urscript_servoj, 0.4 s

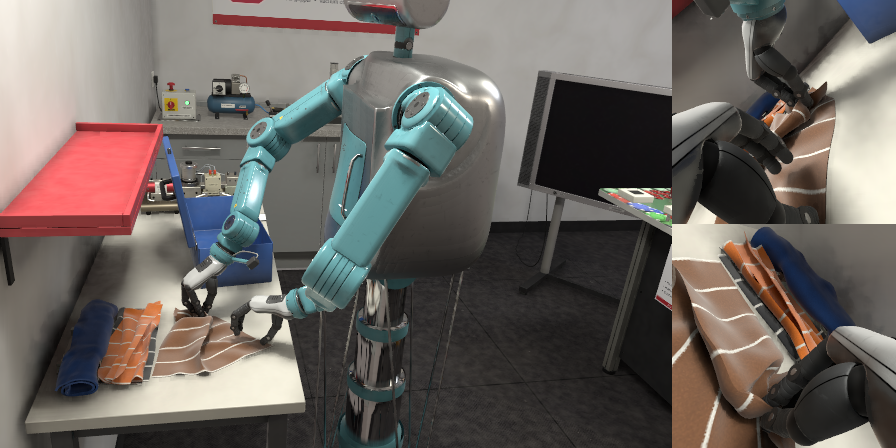R joints 53 26 -106 84 8 -45 87, 429 -95 32, 1 0 -100, 96 28 1, 0, tips 15 36 125, 23 47 125, 4 48 125. L joints 39 18 -118 90 -35 -68 113, 311 7 26, 34 -13 -93, -86 34 -37, 46, tips 16 -18 124, 21 -79 125, 4 -79 126. Torso joints 530. Base. Camera 405 1156 768, -21 -90 -37, -98 20 6
servoj([0.9264, 0.4541, -1.8554, 1.4589, 0.1355, -0.7902, 1.5209]) # right
rq_move(255) # right
set_thumb([0.015, 0.036, 0.125]) # right
set_index([0.023, 0.047, 0.125]) # right
set_middle([0.004, 0.048, 0.125]) # right
servoj([0.6801, 0.3113, -2.0514, 1.5660, -0.6141, -1.1890, 1.9687]) # left
rq_move(132) # left
set_thumb([0.016, -0.018, 0.124]) # left
set_index([0.021, -0.079, 0.125]) # left
set_middle([0.004, -0.079, 0.126]) # left
set_torso([0.530])
set_base([0.000, 0.000, 0.0000])

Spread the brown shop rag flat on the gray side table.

servoj([0.9271, 0.4535, -1.8555, 1.4593, 0.1367, -0.7912, 1.5202]) # right
set_thumb([0.018, 0.059, 0.116]) # right
set_index([0.019, 0.035, 0.119]) # right
set_middle([0.004, 0.043, 0.122]) # right
servoj([0.6596, 0.3896, -2.0712, 1.6173, -0.6791, -1.1995, 1.9951]) # left
rq_move(112) # left
set_thumb([0.015, -0.010, 0.124]) # left
set_middle([0.004, -0.079, 0.125]) # left
